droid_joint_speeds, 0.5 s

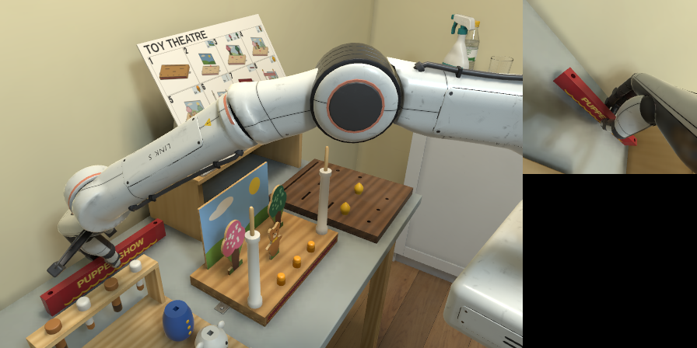R joints -38 75 46 138 -47 -110, 789 407 20, 11 -33 -94, 98 20 5, 14, tips 21 49 176, 33 84 178, 9 84 178, -14 57 88, -30 57 79. Torso joints 576. Base. Camera 73 630 610, 62 -60 -50, -70 -71 -2

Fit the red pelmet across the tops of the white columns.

[-0.04, -0.29, 0.19, 0.11, -0.11, -0.04, 1.00, 0.000, 0.000, 0.000, 0.000, 0.000, 0.000, 0.000, 0.000, 0.000, 0.001, 0.003, -0.012, -0.003, 0.004, -0.008, 0.000, 0.000, 0.000, 0.000]
